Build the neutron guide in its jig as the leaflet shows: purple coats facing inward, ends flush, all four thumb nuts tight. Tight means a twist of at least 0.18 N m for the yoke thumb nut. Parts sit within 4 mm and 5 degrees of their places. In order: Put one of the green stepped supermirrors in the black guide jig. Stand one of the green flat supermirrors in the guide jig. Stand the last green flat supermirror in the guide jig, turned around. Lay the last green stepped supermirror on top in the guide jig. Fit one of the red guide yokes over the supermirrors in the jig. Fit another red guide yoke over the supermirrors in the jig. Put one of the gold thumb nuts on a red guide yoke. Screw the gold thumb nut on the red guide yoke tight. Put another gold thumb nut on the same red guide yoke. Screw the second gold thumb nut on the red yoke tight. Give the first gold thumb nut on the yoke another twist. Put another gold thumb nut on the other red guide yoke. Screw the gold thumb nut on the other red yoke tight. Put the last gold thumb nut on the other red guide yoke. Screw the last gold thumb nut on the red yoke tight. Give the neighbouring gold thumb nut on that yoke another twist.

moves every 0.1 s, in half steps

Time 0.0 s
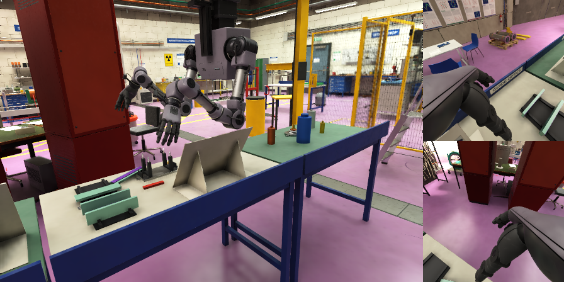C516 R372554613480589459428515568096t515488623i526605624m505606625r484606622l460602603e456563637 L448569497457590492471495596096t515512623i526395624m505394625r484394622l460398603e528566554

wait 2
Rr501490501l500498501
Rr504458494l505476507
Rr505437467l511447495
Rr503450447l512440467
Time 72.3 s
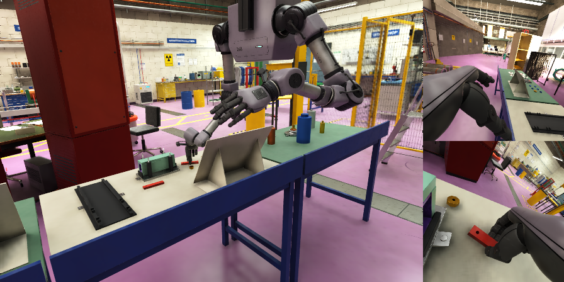C516 R464642616500600500483500598017t515529624i522561625m505561625r489540565l473538558e530547616 L513539442430566526553524581096t515512623i526395624m505394625r484394622l460398603e629535489

Rt505538483i499483493m500483491l500500497
Ri499482493m500482491r500500497l500500498
Rt505536484r500500497l500500498
Rl500500498
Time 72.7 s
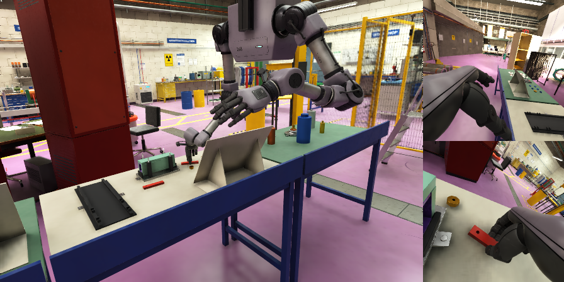C516 R464642616500600500483500598016t514530624i522561625m505561625r489540561l473538555e530547616 L513539442430566526553524581096t515512623i526395624m505394625r484394622l460398603e629535489

Rr500501497l500500498
hold
R500492500r500501497l500501498
R500476500
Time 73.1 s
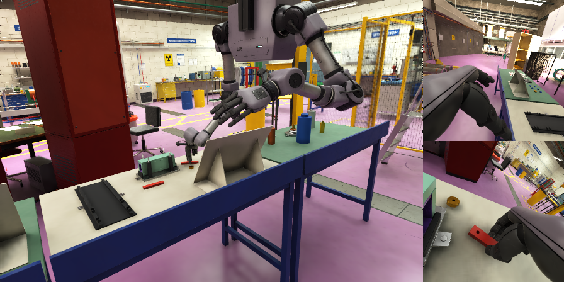C516 R464641616500600500483500599016t514530624i522561625m505561625r488542557l473538553e530547616 L513539442430566526553524581096t515512623i526395624m505394625r484394622l460398603e629535489

R500454500
R500430500r500501499l500501499
R498412502
R498400502
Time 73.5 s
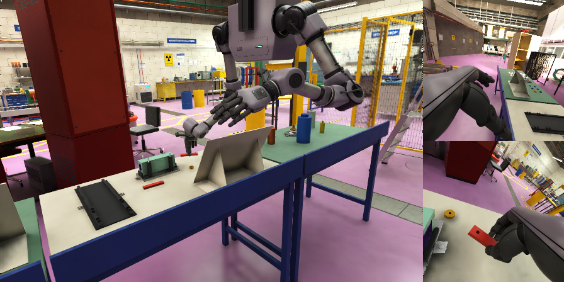C516 R464626616500600500483500598016t514530624i522561625m505561625r488543556l472539552e535545622 L513539442430566526553524581096t515512623i526395624m505394625r484394622l460398603e629535488

R500400500
R500408500
R500424500
R498442500
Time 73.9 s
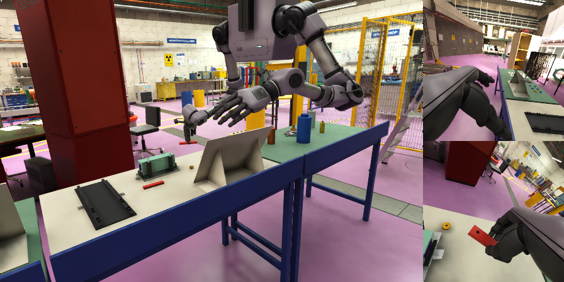C516 R464608616500600500483500598016t514530624i522561625m505561625r488543556l472539552e539543628 L513539442430566526553524581096t515512623i526395624m505394625r484394622l460398603e629535488

R500468500
R500486500
hold
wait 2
B500499502
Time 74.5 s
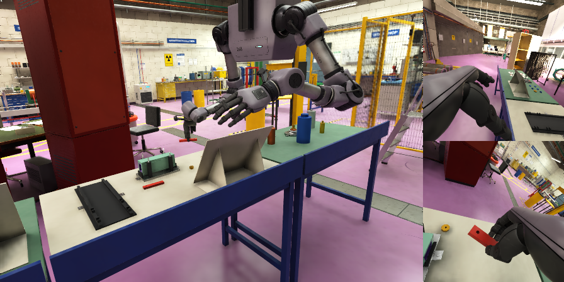C516 R464606616500600500483500598016t514530624i522561625m505561625r488543556l472539552e539542629 L513539442430566526553524581096t515512623i526395624m505394625r484394622l460398603e629535489

B497497508
B493493518
B489488529
B485484538
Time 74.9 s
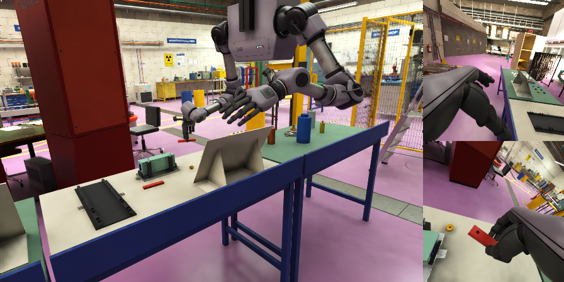C516 R461606615500600500477500597016t514530624i522561625m505561625r488543556l472539552e537542631 L521539443428566522548524584096t515512623i526395624m505394625r484394622l460398603e633535495

B482480547
B479477555
B476474562
B473470570
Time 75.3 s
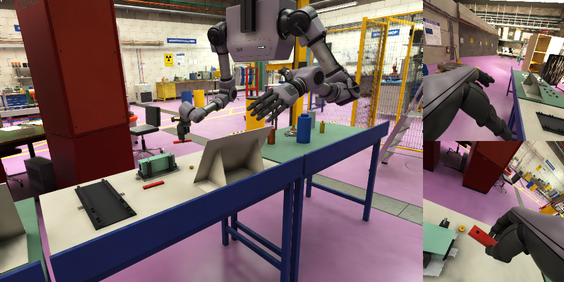C516 R455606611500600500462500592016t514530624i522561625m505561625r488543556l472539552e527542638 L541539451426566510534524591096t515512623i526395624m505394625r484394622l460398603e643535518

B472468575
B471466580
B470465582
B468463586
